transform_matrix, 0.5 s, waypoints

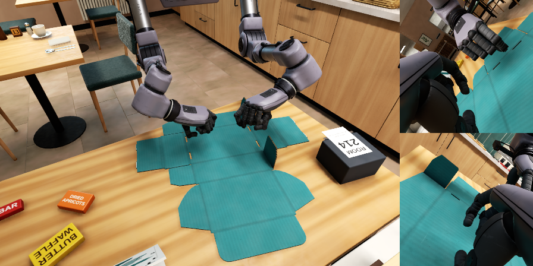R 555 -63 48, 0 28 -96, -1 96 28, 22, tips 15 18 112, 23 67 110, 5 43 75, -11 41 65, -27 37 60. L 633 60 95, 29 -32 -90, -1 94 -34, 13, tips 16 -27 108, 23 -66 110, 5 -43 74, -11 -40 66, -27 -37 60. Base. Camera 1144 -178 567, -74 13 -66, 20 98 -4
right matrix: -1.000 -0.010 0.005 0.555 -0.008 0.960 0.279 -0.063 -0.007 0.279 -0.960 0.048; gripper: 0.022; thumb: 0.015 0.018 0.112; index: 0.023 0.067 0.110; middle: 0.005 0.043 0.075; ring: -0.011 0.041 0.065; little: -0.027 0.037 0.060
left matrix: -0.956 -0.008 0.293 0.633 -0.106 0.942 -0.320 0.060 -0.273 -0.337 -0.901 0.095; gripper: 0.013; thumb: 0.016 -0.027 0.108; index: 0.023 -0.066 0.110; middle: 0.005 -0.043 0.074; ring: -0.011 -0.040 0.066; little: -0.027 -0.037 0.060
base: 0.000 0.000 0.000

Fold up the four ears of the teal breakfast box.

right matrix: -1.000 -0.009 -0.002 0.491 -0.009 0.979 0.204 -0.158 0.000 0.204 -0.979 0.070; gripper: 0.015; thumb: 0.016 0.025 0.109; index: 0.023 0.068 0.110; middle: 0.005 0.043 0.074
left matrix: -1.000 -0.005 0.010 0.564 -0.007 0.950 -0.313 0.039 -0.008 -0.313 -0.950 0.051; gripper: 0.005; thumb: 0.016 -0.031 0.108; index: 0.023 -0.061 0.110; middle: 0.005 -0.043 0.075; little: -0.027 -0.037 0.059
